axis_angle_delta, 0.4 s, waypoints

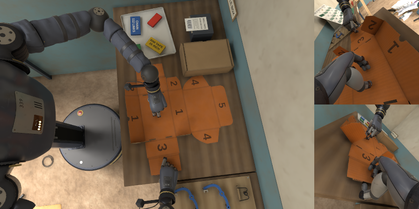R 530 -249 3, 5 20 -98, 21 95 21, 27, tips 16 18 106, 16 77 107, 6 44 74, -10 40 66, -22 39 59. L 517 40 17, 2 1 -100, -17 99 1, 33, tips 8 -19 124, 23 -65 124, 6 -68 125, -10 -42 60, -21 -41 54. Base. Camera 505 -149 902, 3 23 -97, 99 -12 0

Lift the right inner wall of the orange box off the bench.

right position: 0.2 2.0 0.2; rotation: 0.99 -0.12 0.00 4.4; gripper: 2.7; thumb: 0.0 0.0 0.0; index: 0.0 0.0 0.0; middle: 0.0 0.0 0.1; ring: 0.0 0.0 0.1; little: 0.0 0.0 0.0
left position: -0.3 0.1 -2.0; rotation: -0.49 0.87 -0.06 1.1; gripper: 1.7; thumb: 0.7 -0.7 0.0; index: 0.0 -0.4 0.1; middle: 0.0 -0.1 0.0; ring: 0.0 0.1 0.3; little: 0.0 0.1 0.3
base: 0.0 0.0 0.0
